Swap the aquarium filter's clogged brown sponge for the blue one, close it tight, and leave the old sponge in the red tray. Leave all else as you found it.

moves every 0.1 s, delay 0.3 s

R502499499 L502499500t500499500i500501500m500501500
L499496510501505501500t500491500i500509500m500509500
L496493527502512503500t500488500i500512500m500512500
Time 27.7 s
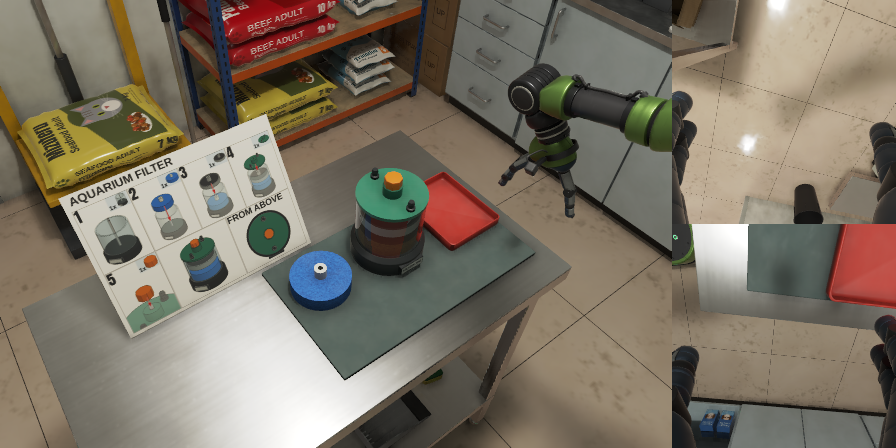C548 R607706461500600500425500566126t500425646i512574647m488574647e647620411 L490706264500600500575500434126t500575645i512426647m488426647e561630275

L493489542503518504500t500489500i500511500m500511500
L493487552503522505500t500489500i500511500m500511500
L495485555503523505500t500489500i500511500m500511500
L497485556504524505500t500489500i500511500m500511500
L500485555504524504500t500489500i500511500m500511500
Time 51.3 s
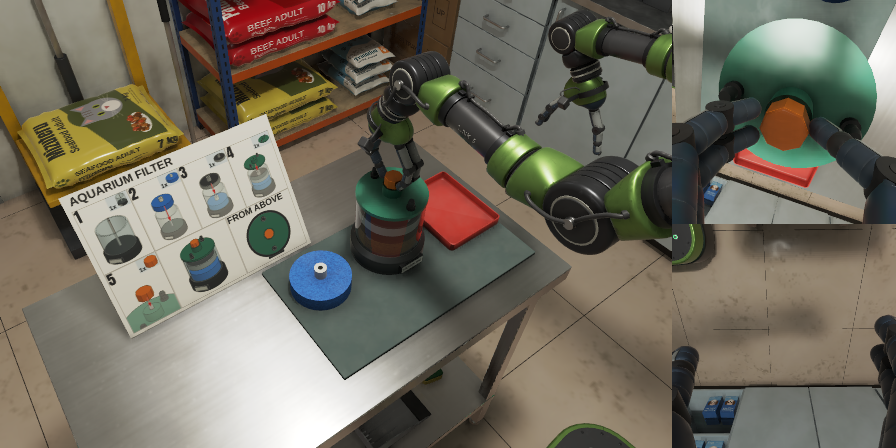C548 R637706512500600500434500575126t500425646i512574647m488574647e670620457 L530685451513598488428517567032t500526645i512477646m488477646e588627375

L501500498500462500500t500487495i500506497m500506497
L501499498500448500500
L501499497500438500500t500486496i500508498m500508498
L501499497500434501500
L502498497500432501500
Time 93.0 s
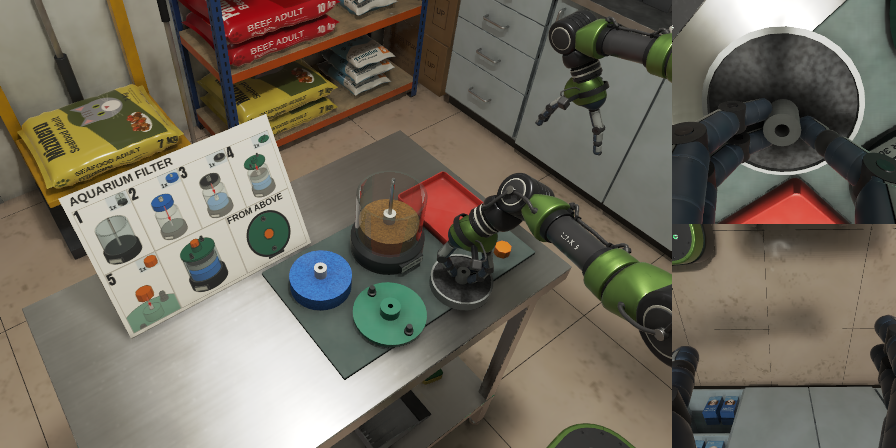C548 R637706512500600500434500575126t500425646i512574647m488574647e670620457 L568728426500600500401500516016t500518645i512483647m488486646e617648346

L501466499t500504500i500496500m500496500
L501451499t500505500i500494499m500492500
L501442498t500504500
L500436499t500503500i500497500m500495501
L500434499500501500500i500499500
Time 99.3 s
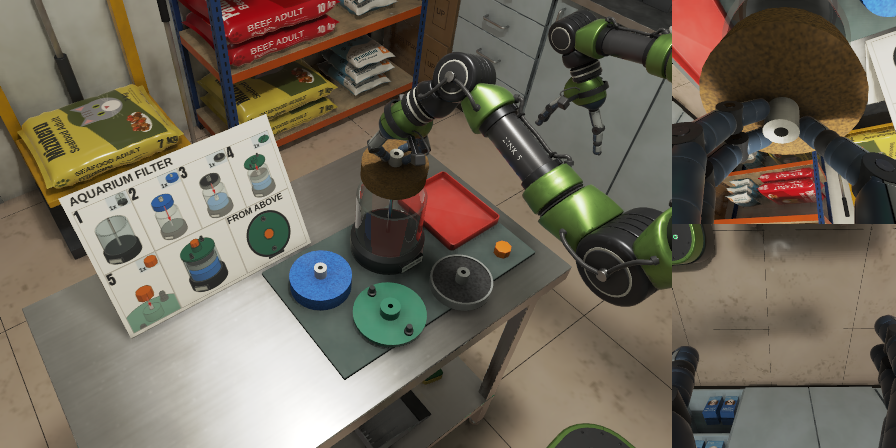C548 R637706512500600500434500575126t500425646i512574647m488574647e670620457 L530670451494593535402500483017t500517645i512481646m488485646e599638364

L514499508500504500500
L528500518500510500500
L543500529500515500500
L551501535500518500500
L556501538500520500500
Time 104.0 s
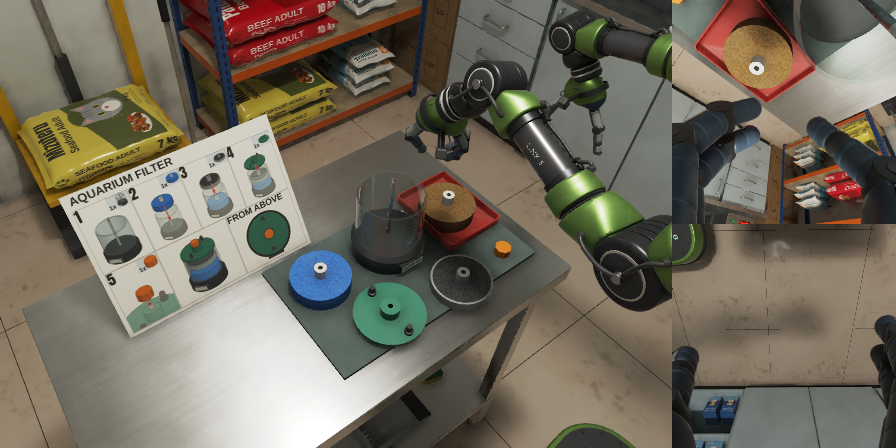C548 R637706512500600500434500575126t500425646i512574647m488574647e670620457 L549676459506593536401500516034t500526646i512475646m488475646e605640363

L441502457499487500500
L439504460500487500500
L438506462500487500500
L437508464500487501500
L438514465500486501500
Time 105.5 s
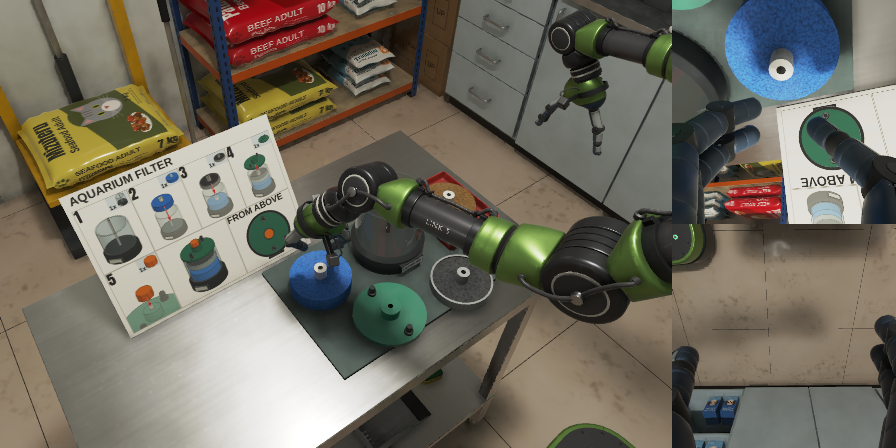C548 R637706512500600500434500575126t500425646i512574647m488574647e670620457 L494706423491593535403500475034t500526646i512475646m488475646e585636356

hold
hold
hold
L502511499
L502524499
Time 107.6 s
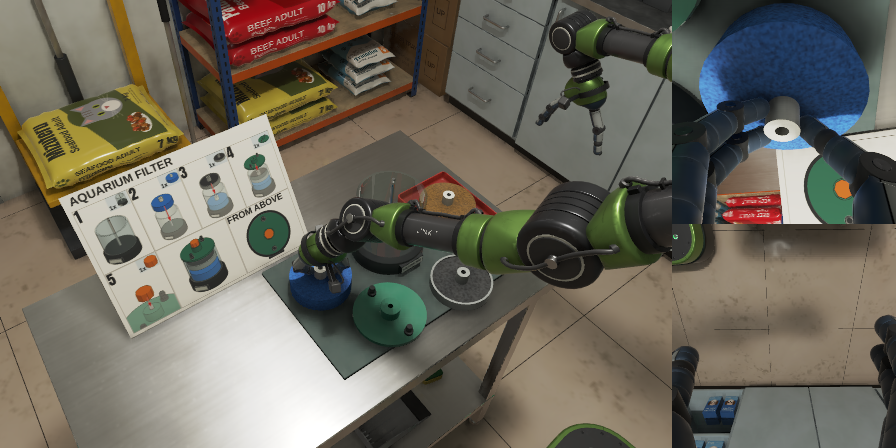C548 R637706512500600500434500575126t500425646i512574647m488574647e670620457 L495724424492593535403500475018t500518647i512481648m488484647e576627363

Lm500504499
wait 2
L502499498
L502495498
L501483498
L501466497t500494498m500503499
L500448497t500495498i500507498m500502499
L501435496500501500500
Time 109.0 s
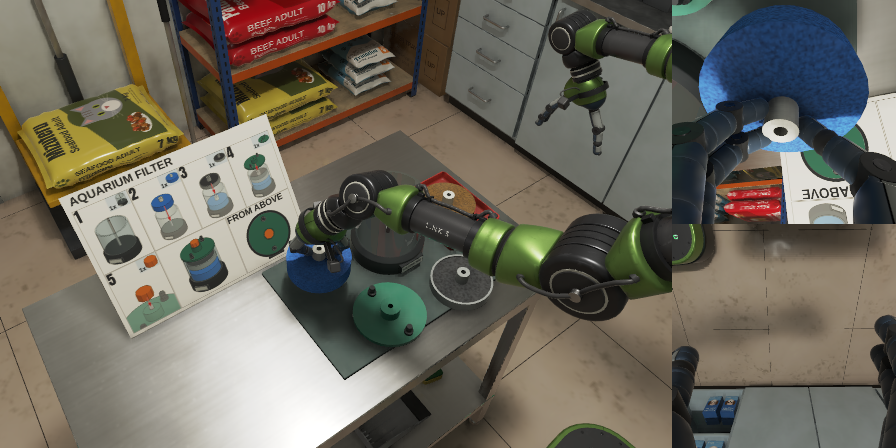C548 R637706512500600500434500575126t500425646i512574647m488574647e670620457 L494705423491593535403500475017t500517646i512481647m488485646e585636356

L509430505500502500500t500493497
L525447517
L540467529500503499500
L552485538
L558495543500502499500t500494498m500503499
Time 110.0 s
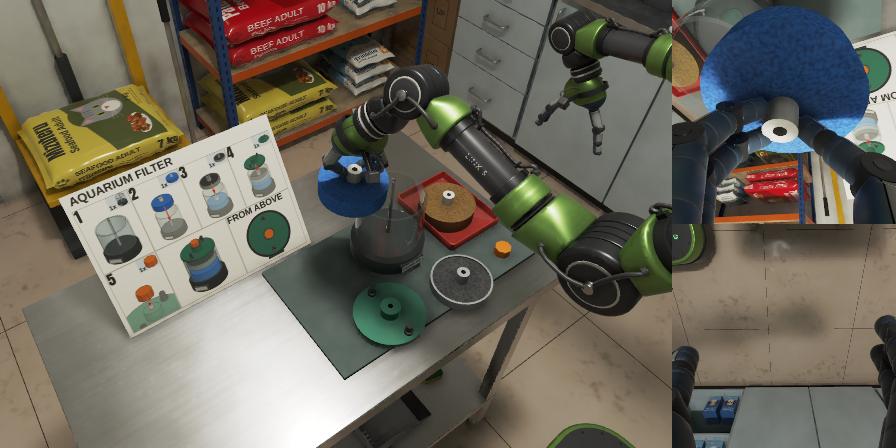C548 R637706512500600500434500575126t500425646i512574647m488574647e670620457 L513668437493593535402500480017t500516645i512481647m488485646e592637360

L518501512
hold
hold
hold
hold
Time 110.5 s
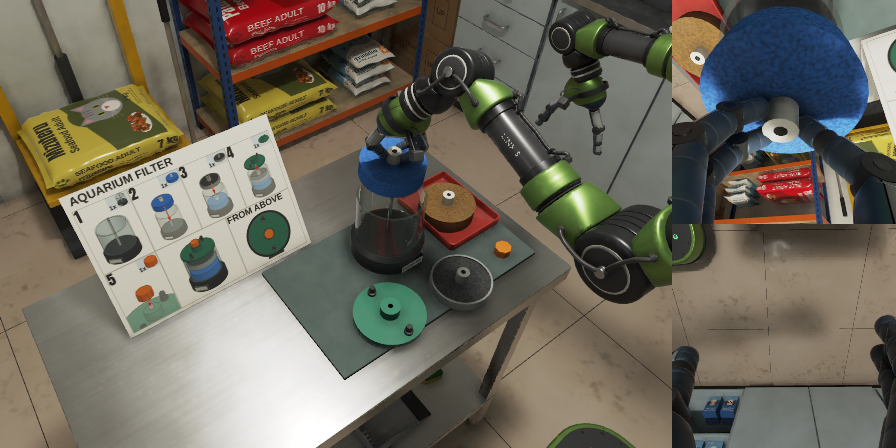C548 R637706512500600500434500575126t500425646i512574647m488574647e670620457 L530669450493594535402499482017t500517646i512481647m488485646e598638364

L500502498499500498500
L501506497497500496500
L500508497
L500507498
L500507499
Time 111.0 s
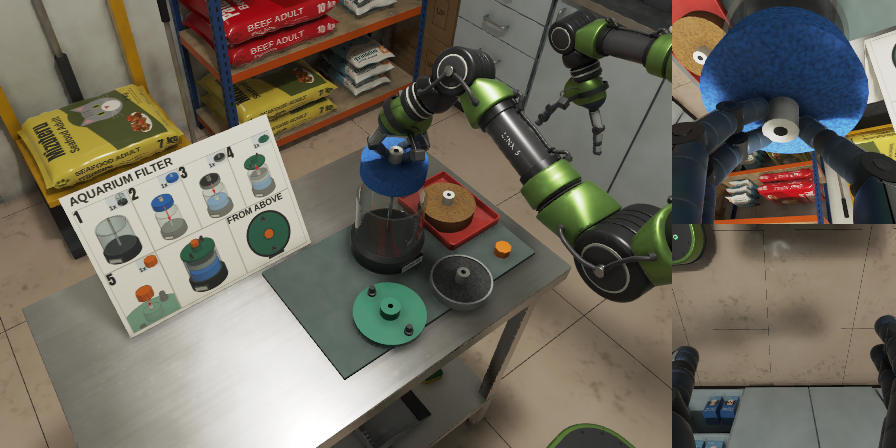C548 R637706512500600500434500575126t500425646i512574647m488574647e670620457 L530670451494594534402501482017t500517646i512481647m488485646e598638365

L501507499
L501506499
hold
hold
hold
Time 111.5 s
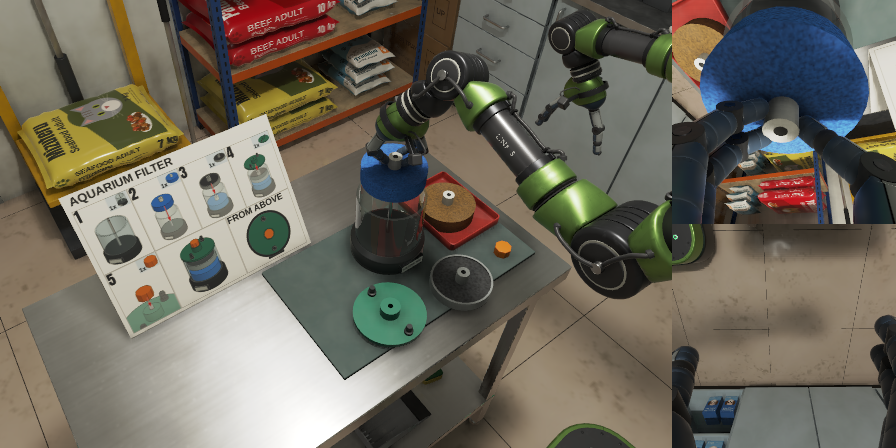C548 R637706512500600500434500575126t500425646i512574647m488574647e670620457 L530673451497595532402503482017t500517646i512481647m488485646e597637365

hold
L501514498
L501530498
L501544498
L500549499
L500552499t500495498i500508497m500502500
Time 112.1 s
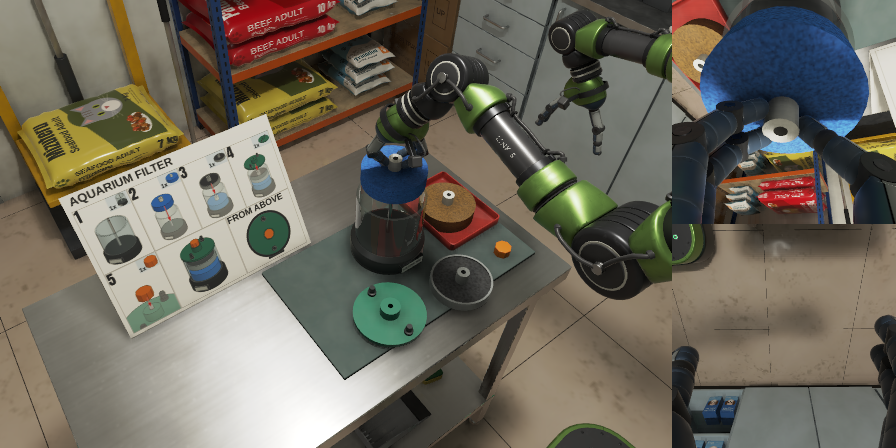C548 R637706512500600500434500575126t500425646i512574647m488574647e670620457 L530675451497595532402503482017t500517646i512481647m488485646e598637365

L500553499t500494498
L501552499t500493498i500509497m500503499
L501549498
L501542498
L501533498
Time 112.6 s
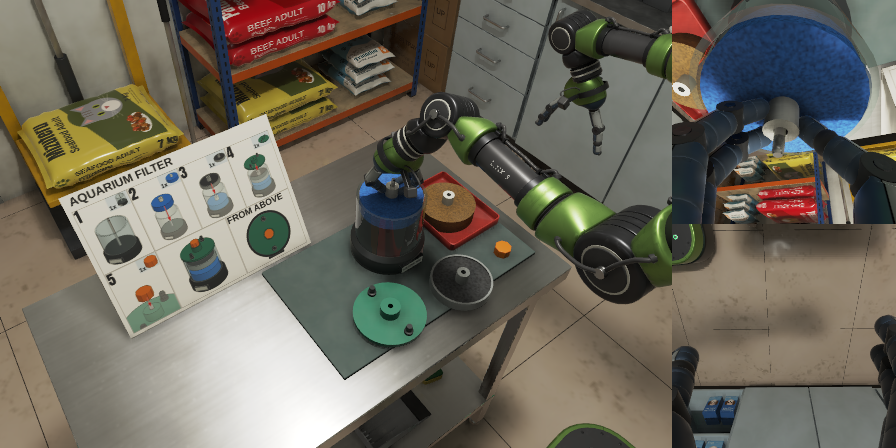C548 R637706512500600500434500575126t500425646i512574647m488574647e670620457 L530694451497595532402503482017t500517646i512481647m488485647e598638364

L501521498
hold
Lt500495499i500507498m500501500
L500500499
Lt500495498
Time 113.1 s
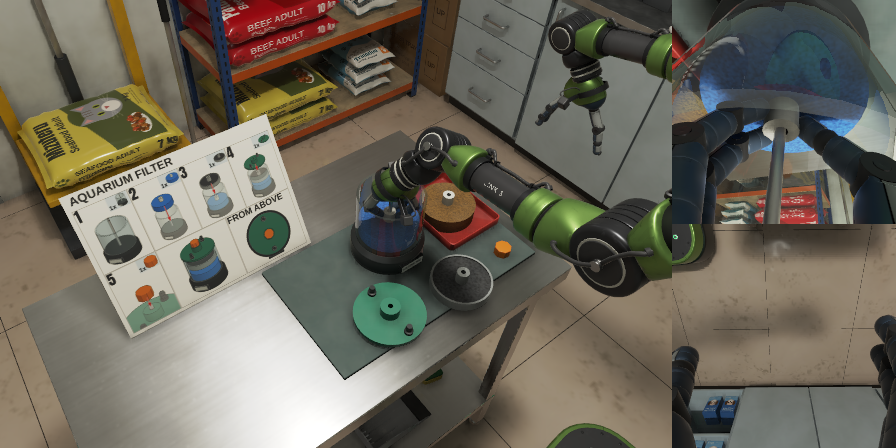C548 R637706512500600500434500575126t500425646i512574647m488574647e670620457 L530711451497595532402503482017t500517646i512481647m488485646e597636366

hold
Lt500496498i500506498
Lt500499500i500502500m500501500
L500499499500499500500t500501501i500499500m500499500
Lt500502500i500498500m500498500
L501495499t500503500i500497500m500496500
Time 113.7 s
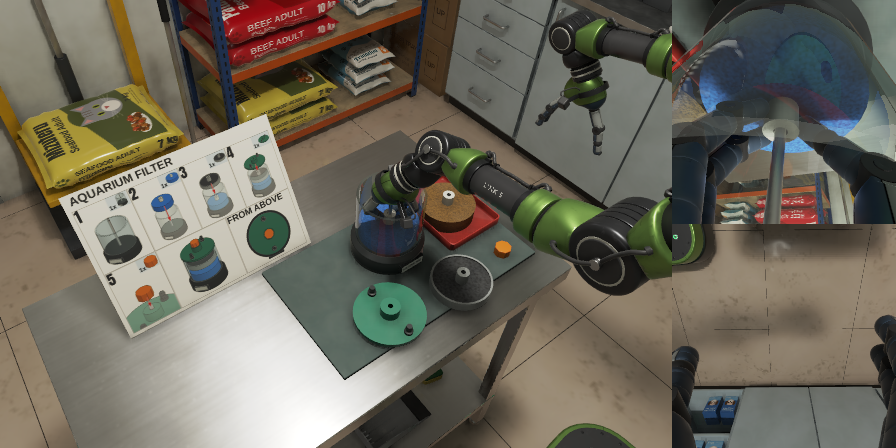C548 R637706512500600500434500575126t500425646i512574647m488574647e670620457 L530712451497595532402503482017t500517646i512481647m488485647e597636366

L501480499t500504500i500496500m500495500
L501462499t500508500i500493500m500492500
L501445498i500497500
L501434498500501500500
L502428498t500501500
L506431495499502500500
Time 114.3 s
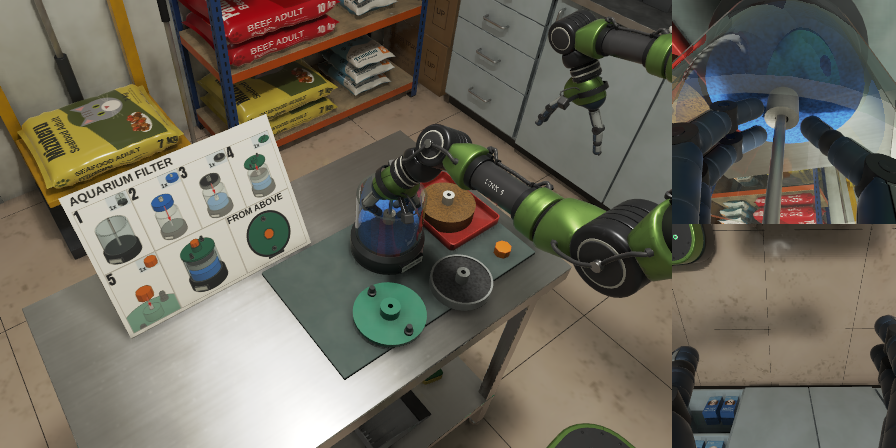C548 R637706513500600500434500575126t500425646i512574647m488574647e670620457 L530707451496595532402503481028t500523646i512475647m488479647e598637365

L521449485495505500500
L537470474490510500500
L551488465487513501500
L557497461485515501500
L560502459485516501500
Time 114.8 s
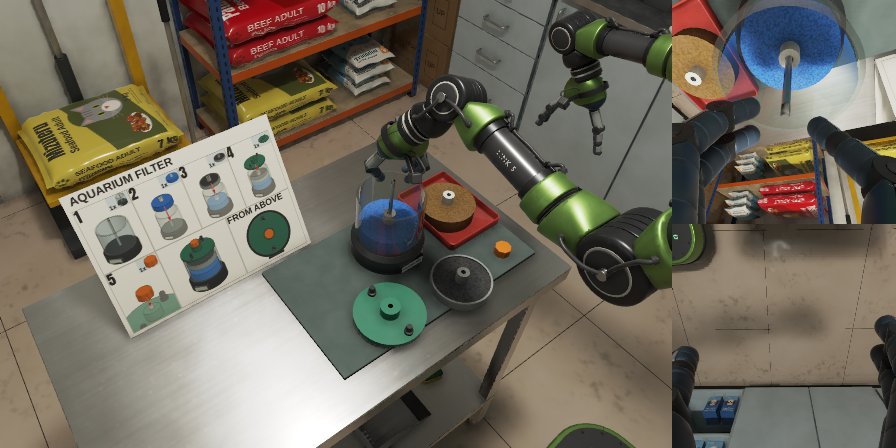C548 R637706512500600500434500575126t500425646i512574647m488574647e670620457 L532681449497595531401502483035t500526646i512474647m488475647e599639363

L560506459484516501500
L556515462485516501500
L549526467486514501500
L536542475490510500500
L524556482494506500500
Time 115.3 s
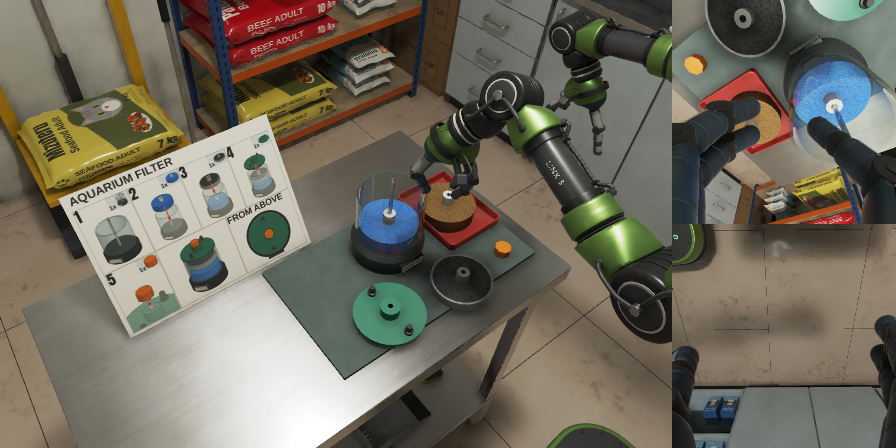C548 R637706512500600500434500575126t500425646i512574647m488574647e670620457 L553679435500599513400499502035t500526646i512474647m488475647e611645353

L512566490
L505570495
L501566498
L500557499
L500538499
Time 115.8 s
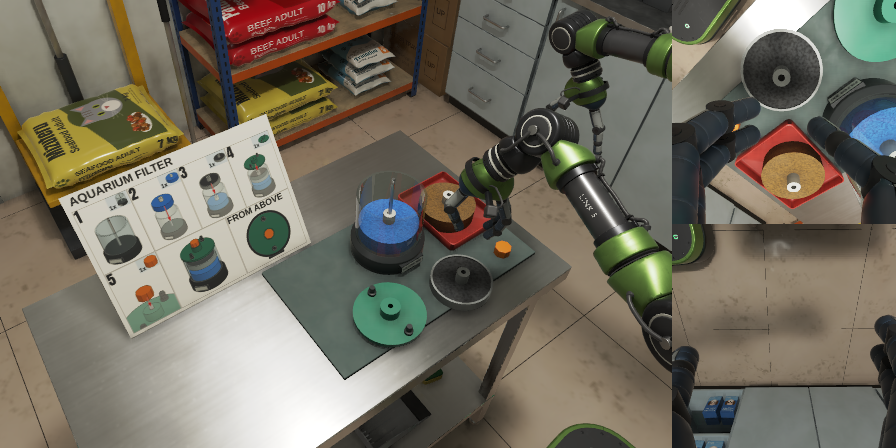C548 R637706512500600500434500575126t500425646i512574647m488574647e670620457 L567696426500600500401500516035t500526646i512474647m488475647e618648343

hold
L501507499
hold
hold
hold
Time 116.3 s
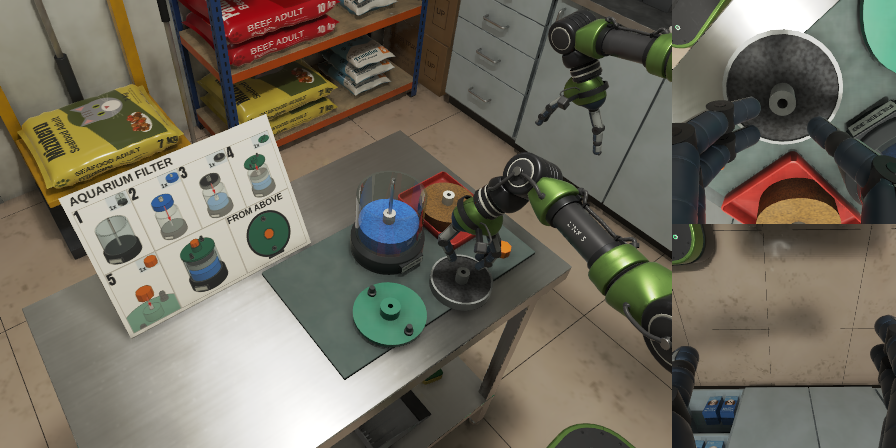C548 R637706512500600500434500575126t500425646i512574647m488574647e670620457 L568716426500600500401500516035t500526646i512474647m488475647e618648343

hold
hold
L500500499
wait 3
L500512499t500501500i500499500m500499500
L500525499
L500532499
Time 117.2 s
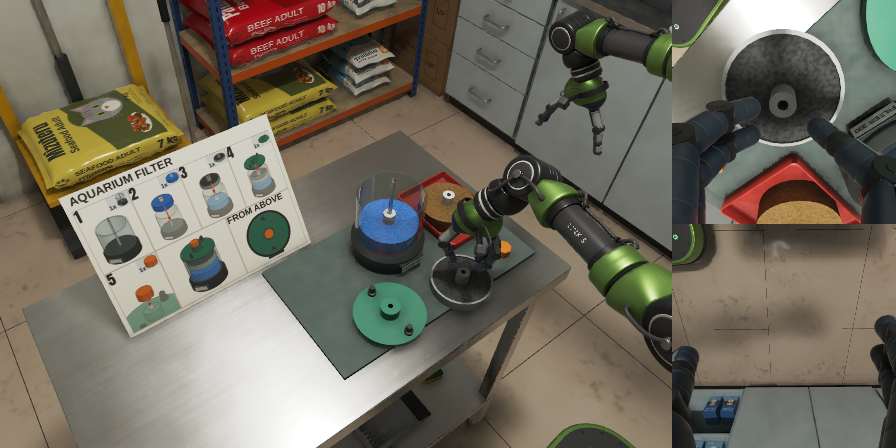C548 R637706512500600500434500575126t500425646i512574647m488574647e670620457 L568717426500600500401500516035t500526646i512474647m488475647e618648343

L500530499
L500520499
hold
hold
hold
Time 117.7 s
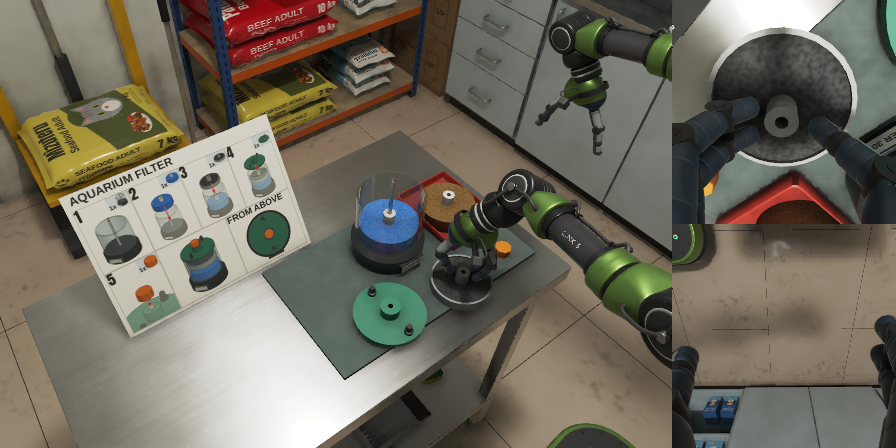C548 R637706512500600500434500575126t500425646i512574647m488574647e670620457 L567726426500600500401500516037t500527646i512473647m488474647e617648345

hold
Lt500495500i500506500m500505500
Lt500487500i500514500m500512500
Lt500487500m500512500
Lt500496498i500504498m500503499
Lt500495497i500505497m500503498
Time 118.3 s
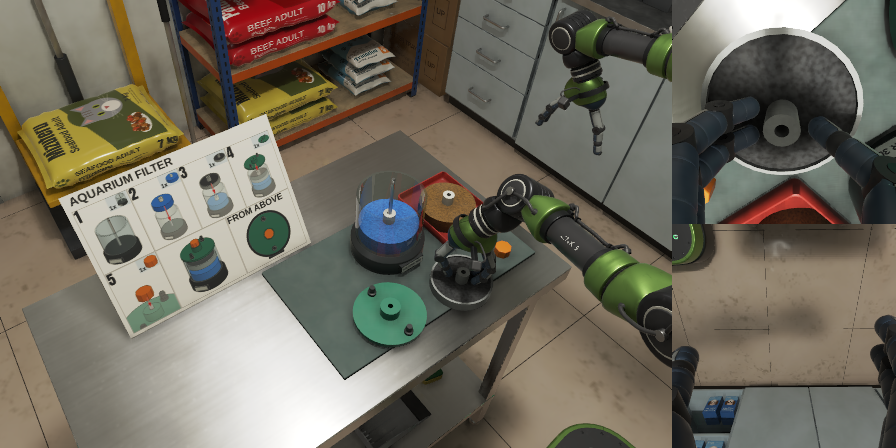C548 R637706512500600500434500575126t500425646i512574647m488574647e670620457 L568728426500600500401500516035t500526646i512474647m488475647e617648346

Lt500493497i500507497m500503498
Lt500496499i500504499m500502500
Lt500496499i500505499m500502500
Li500506498m500503499
L501498499t500495498m500504499
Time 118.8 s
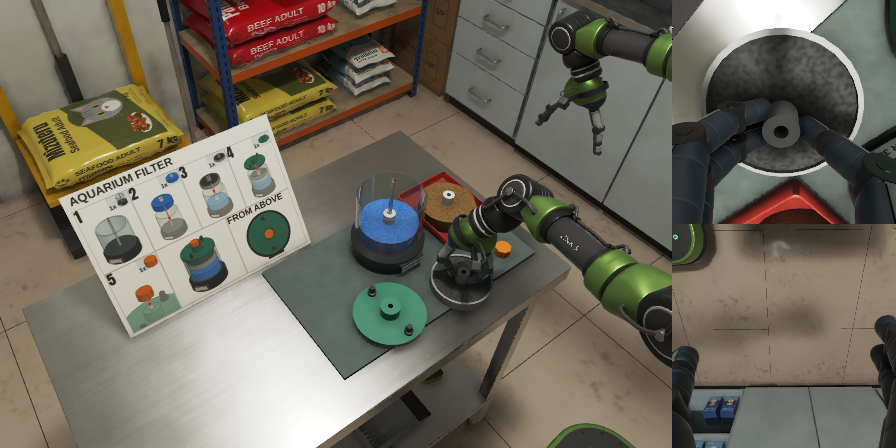C548 R637706512500600500434500575126t500425646i512574647m488574647e670620457 L568728426500600500401500516017t500517645i512482647m488484646e617648346

L501494499
L501483499
L500469499
L501455498500499500500
L502443497500497500500i500507498
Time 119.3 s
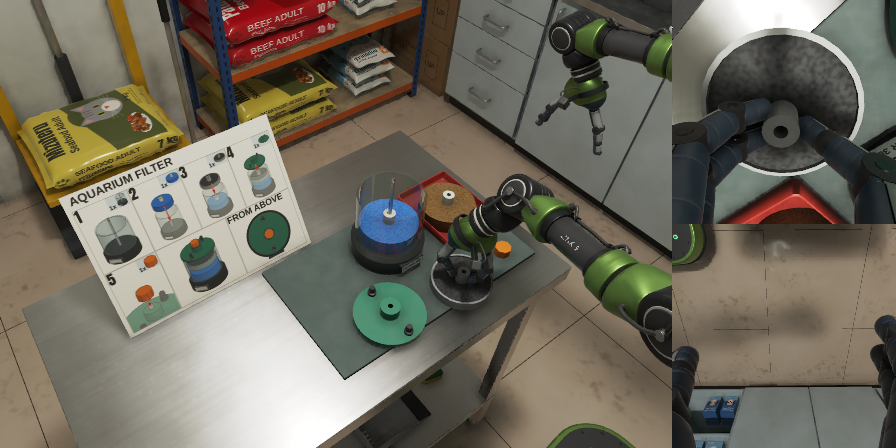C548 R637706512500600500434500575126t500425646i512574647m488574647e670620457 L568728426500600500401500516017t500517645i512482647m488484646e617648346

L503436497500496500500t500494498m500504498
L504432497500496500500t500493498i500508498m500505498
L504432496499496499500t500492498
L504431497499496499500
L503431497499495499500i500508497
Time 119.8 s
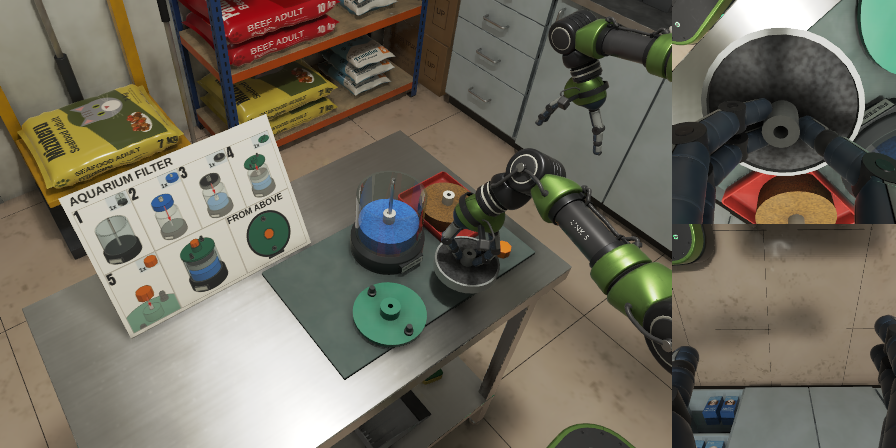C548 R637706512500600500434500575126t500425646i512574647m488574647e670620457 L568711426499600501401499514016t500517645i512483647m488485646e618648343

L500432499500495500500
L489440506500494500500
L476451516500492500500
L462469526499491500500
L452485533499491500500
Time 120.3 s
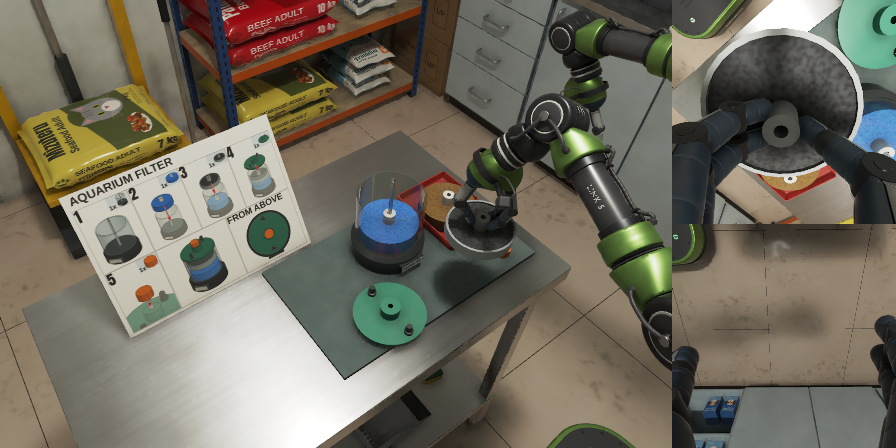C548 R637706512500600500434500575126t500425646i512574647m488574647e670620457 L569684425500600500400500508016t500517645i512483647m488485646e617648345

L447495536500491500500
L445500537500491500500
L445501537500491500500
L446502536501491501500
L450502533501492501500
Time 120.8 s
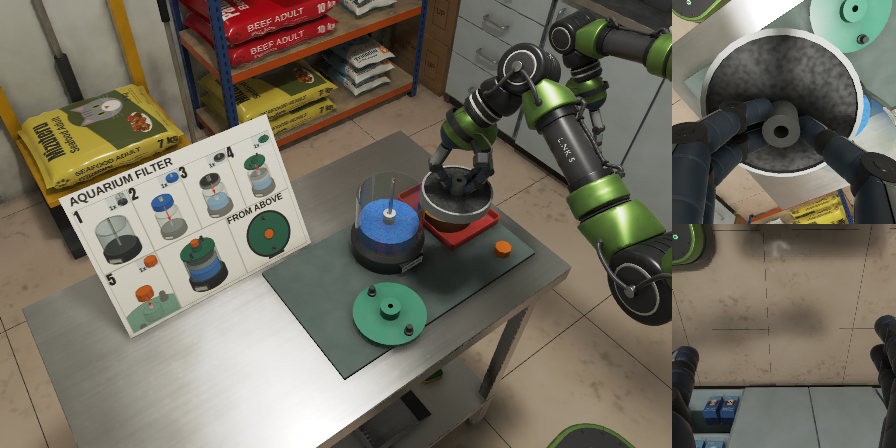C548 R637706513500600500434500575126t500425646i512574647m488574647e670620457 L555672435500600499400500496016t500517645i512483647m488485646e608642361

L457502528501493501500
L471500519501495501500
hold
hold
hold
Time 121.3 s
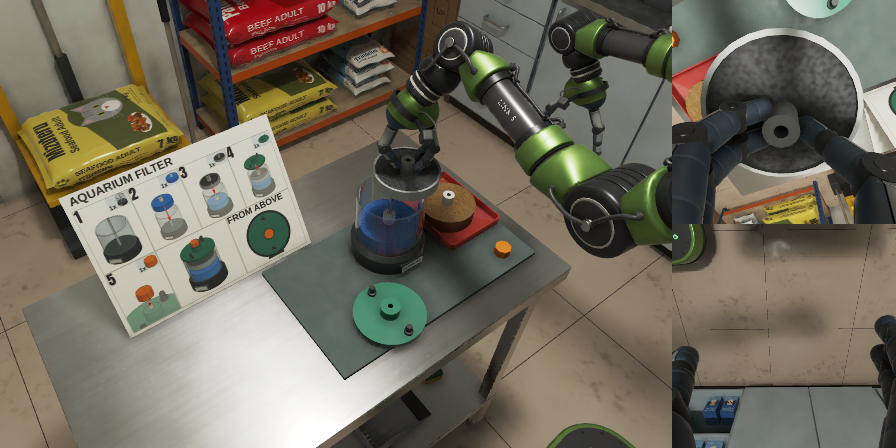C548 R637706512500600500434500575126t500425646i512574647m488574647e670620457 L534673449501600499401500485016t500517645i512483647m488485646e595629377

hold
L500499499
hold
hold
L501504498
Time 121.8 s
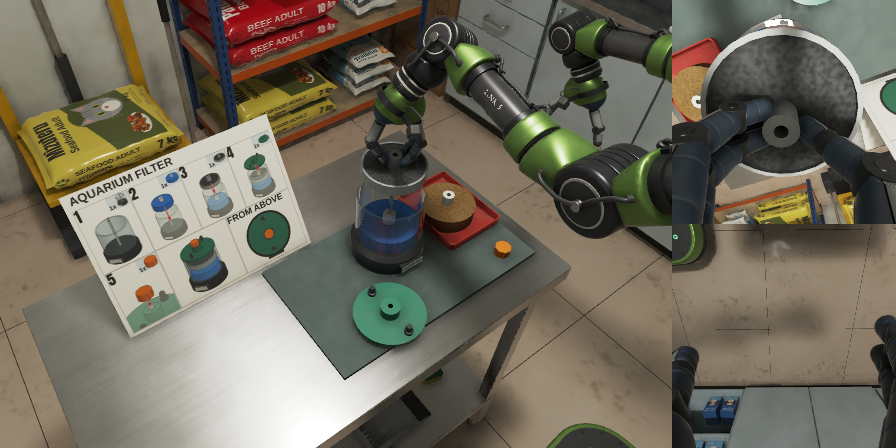C548 R637706512500600500434500575126t500425646i512574647m488574647e670621457 L530673451500600500402500482016t500517645i512483647m488485646e592626380

L502507497
L502509496
L501508497
L501508498
L500508498
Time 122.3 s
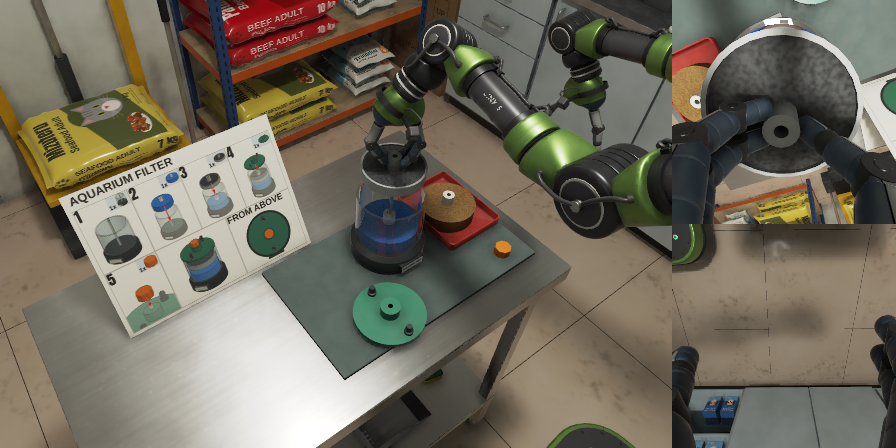C548 R637706513500600500434500575126t500425646i512574647m488574647e670620457 L530675451500600500402500482016t500517645i512483647m488485646e592626380

hold
hold
hold
hold
L501499499
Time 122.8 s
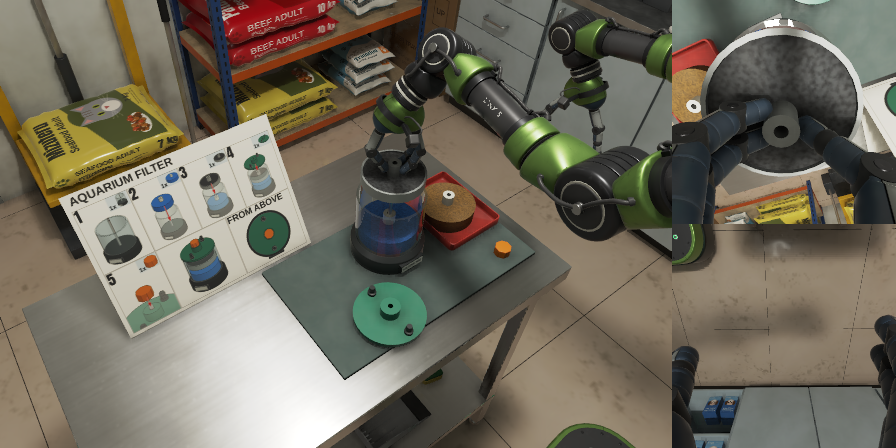C548 R637706512500600500434500575126t500425646i512574647m488574647e670620457 L530678451500600500402500482016t500517645i512483647m488485646e592626380

hold
L501501499
L501511499
L501523498
L501534498
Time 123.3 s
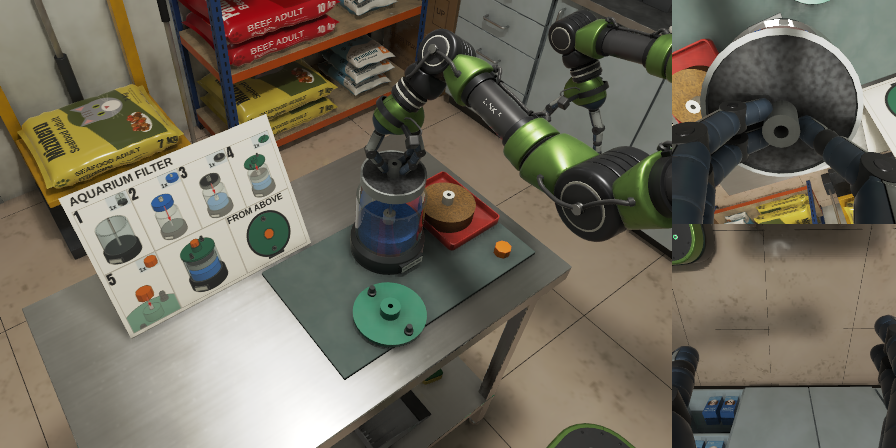C548 R637706512500600500434500575126t500425646i512574647m488574647e670620457 L530678451500600500402500482016t500517645i512483647m488485646e592626380

L501540498
L500540499
L501538498
L501532498
L501525498t500493497i500507498m500506498
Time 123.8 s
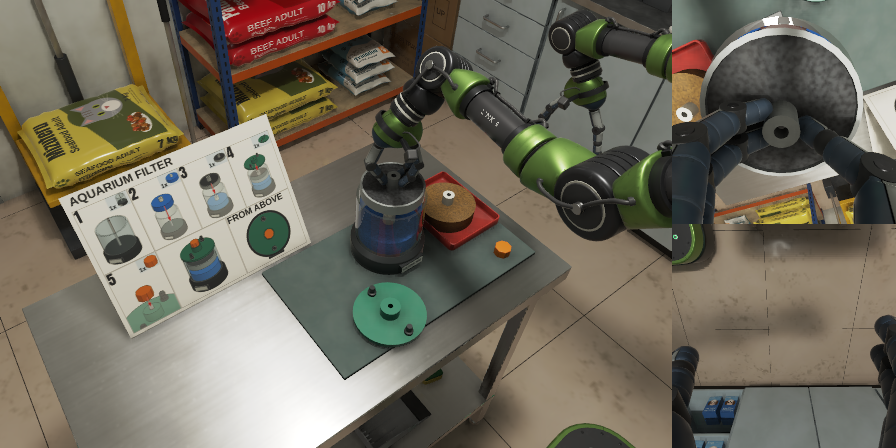C548 R637706512500600500434500575126t500425646i512574647m488574647e670620457 L530688451500600500402500482016t500517645i512483647m488485646e592626380

L501515499
hold
hold
hold
hold
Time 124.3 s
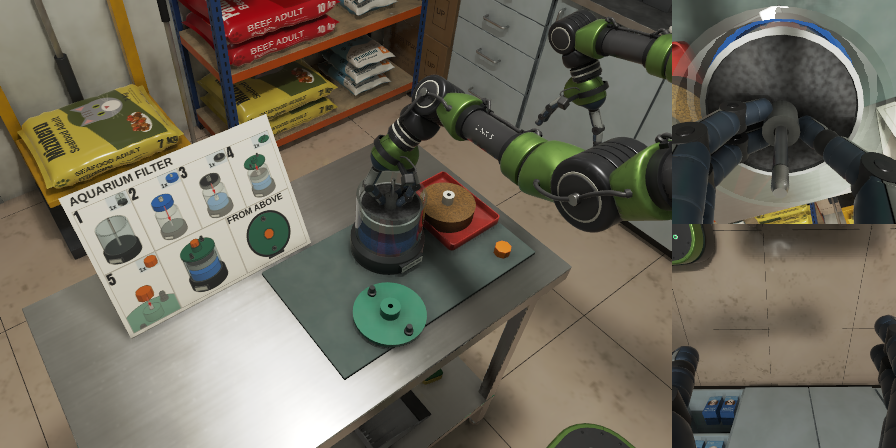C548 R637706513500600500434500575126t500425646i512574647m488574647e670621457 L530701451500600500402500482016t500517645i512483647m488485646e591624382

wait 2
L500499498t500496499i500504499m500503499
L500499498500499500500t500499500i500501500m500500501
L500498498t500502500i500498500m500498500
L501494498t500503500i500497500m500497500
L501479498t500504500i500496500m500496500
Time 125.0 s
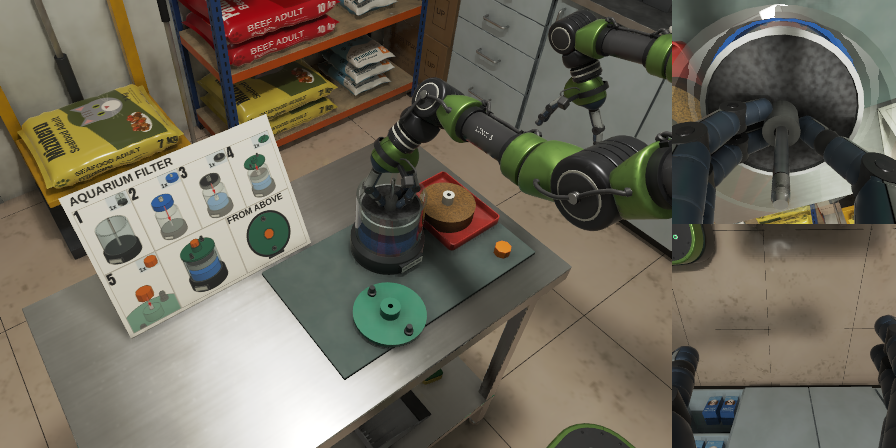C548 R637706512500600500434500575126t500425646i512574647m488574647e670620457 L530701451500600500402500482016t500517645i512483647m488485646e591624382

L501461498t500508500i500492500m500492500
L501445498t500514500i500486499m500485500
L501437494500501500500t500512500m500486500
L500448476t500508500
L499467454i500497500
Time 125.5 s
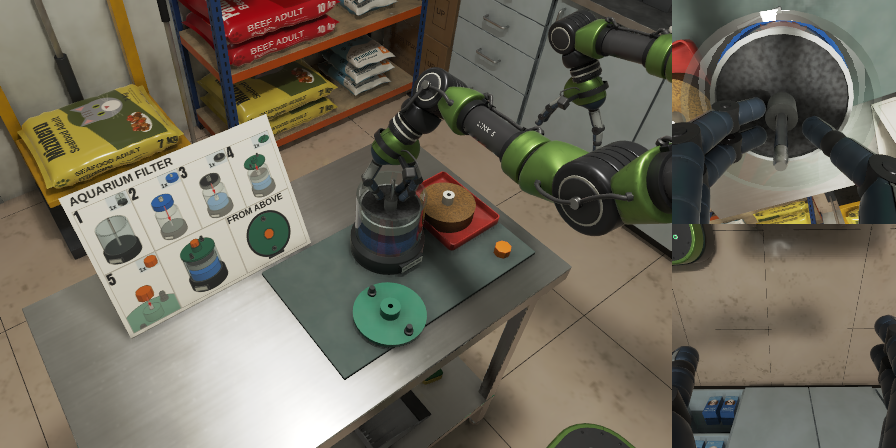C548 R637706513500600500434500575126t500425646i512574647m488574647e670620457 L530694451500600500402500481030t500524645i512476647m488478646e592625381

L499486437500499499500
L499497427
L499502424
L499506424
L499516428499499500500
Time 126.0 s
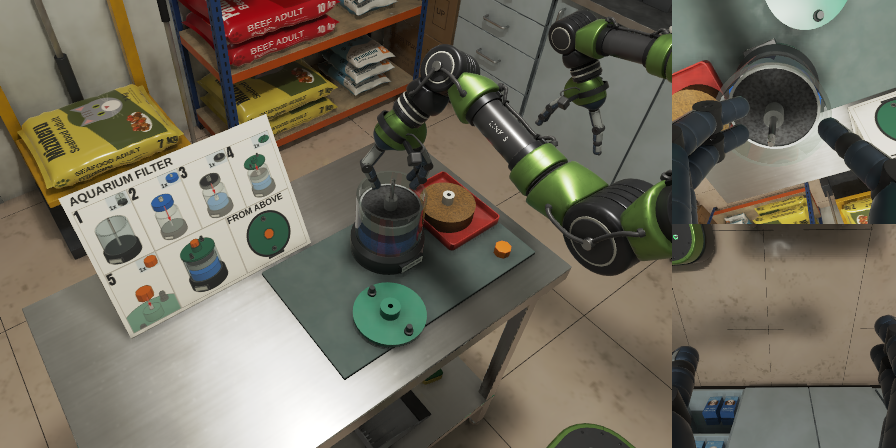C548 R637706513500600500434500575126t500425646i512574647m488574647e670620457 L530679438500600501402500482051t500535645i512466646m488466646e595633371

L499529436
L500546453
L500559471
L501568486
L501571495
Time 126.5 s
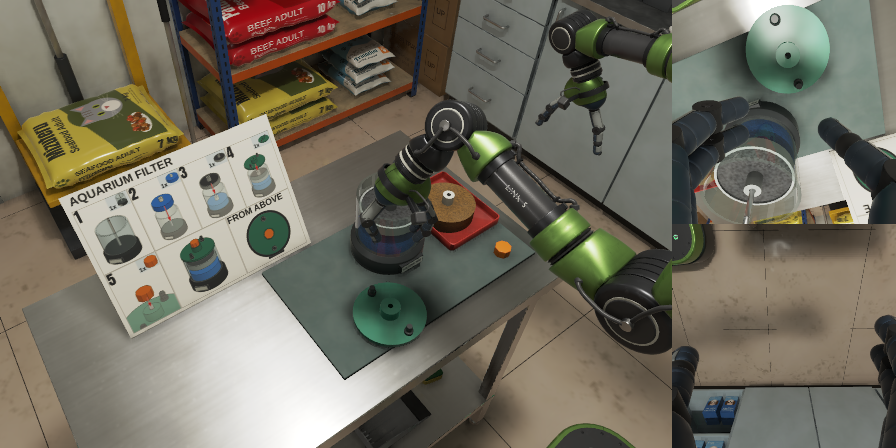C548 R637706512500600500434500575126t500425646i512574647m488574647e670620457 L530685410500600500402500481051t500535645i512466647m488466646e603644351

L501567498
L501557500
L501538499
L501520499
L501507499
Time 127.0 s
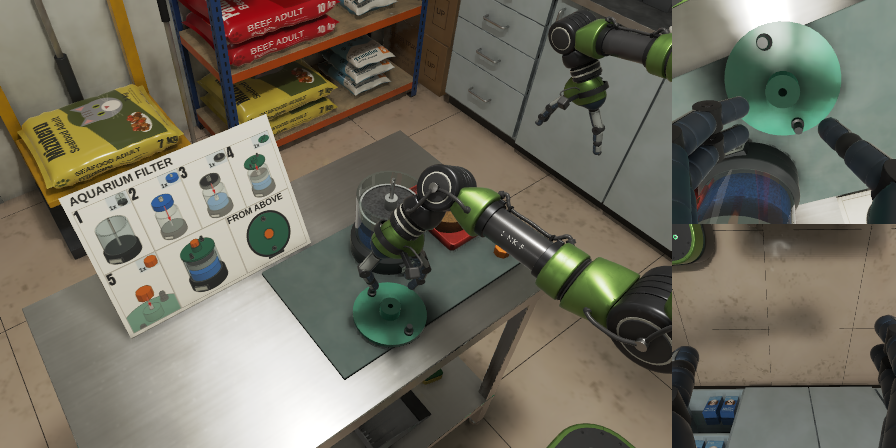C548 R637706512500600500434500575126t500425646i512574647m488574647e670620457 L530711405500600499402500481051t500535645i512466647m488466646e606646346

hold
hold
hold
L501513499
L500525499
L501532499
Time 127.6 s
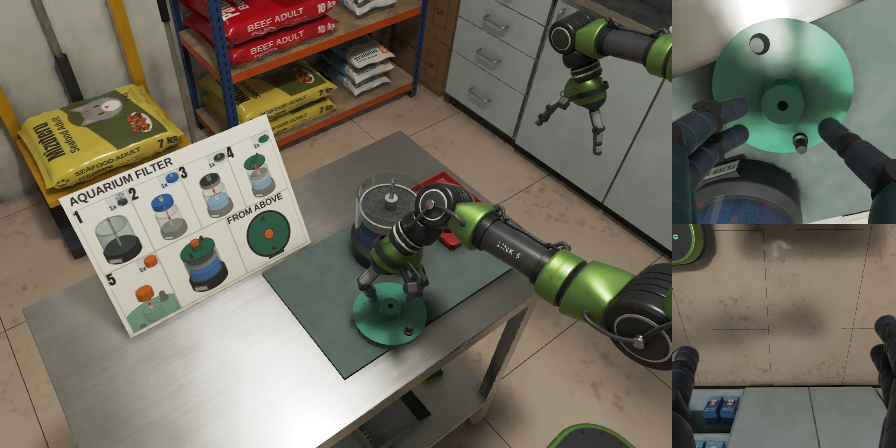C548 R637706512500600500434500575126t500425646i512574647m488574647e670620457 L530719405500600500402500481051t500535645i512466647m488466646e605646347

L500530500
L501521499
hold
hold
hold
